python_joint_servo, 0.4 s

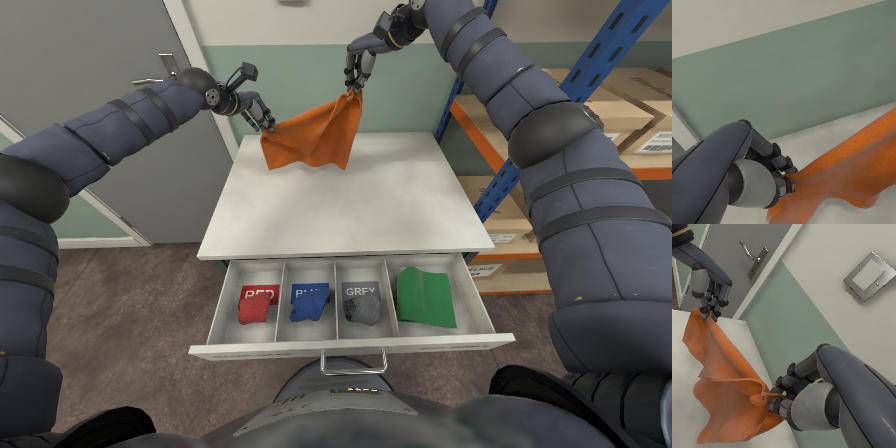R joints 94 22 -67 50 89 -64 -16, 748 -111 1073, 16 14 -98, 73 65 21, 0, tips 18 42 125, 23 57 127, 5 52 126, -12 47 122, -27 49 109. L joints 91 32 -88 67 78 -42 48, 759 125 974, 15 -43 -89, -99 -2 -16, 0, tips 12 -41 125, 22 -53 126, 1 -53 126, -13 -47 122, -28 -49 109. Torso joints 605. Base. Head -5 52. Camera 126 -6 1309, 61 -5 -79, -9 -100 0
right.servo_j([1.641, 0.379, -1.170, 0.876, 1.558, -1.108, -0.277])
right.gripper.move(0.000)
right.move_thumb(0.018, 0.042, 0.125)
right.move_index(0.023, 0.057, 0.127)
right.move_middle(0.005, 0.052, 0.126)
right.move_ring(-0.012, 0.047, 0.122)
right.move_little(-0.027, 0.049, 0.109)
left.servo_j([1.590, 0.552, -1.538, 1.164, 1.356, -0.729, 0.841])
left.gripper.move(0.000)
left.move_thumb(0.012, -0.041, 0.125)
left.move_index(0.022, -0.053, 0.126)
left.move_middle(0.001, -0.053, 0.126)
left.move_ring(-0.013, -0.047, 0.122)
left.move_little(-0.028, -0.049, 0.109)
torso.move(0.605)
base.move(0.000, 0.000, 0.000)
head.move(-0.088, 0.907)

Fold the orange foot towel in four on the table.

right.servo_j([1.603, 0.441, -1.180, 1.021, 1.527, -1.086, -0.193])
right.move_thumb(0.020, 0.079, 0.104)
right.move_index(0.019, 0.034, 0.116)
right.move_middle(0.004, 0.042, 0.121)
left.servo_j([1.573, 0.598, -1.556, 1.251, 1.284, -0.716, 0.924])
left.move_thumb(0.020, -0.079, 0.104)
left.move_index(0.018, -0.031, 0.115)
left.move_middle(0.005, -0.040, 0.119)
left.move_ring(-0.012, -0.046, 0.122)
head.move(-0.086, 0.907)
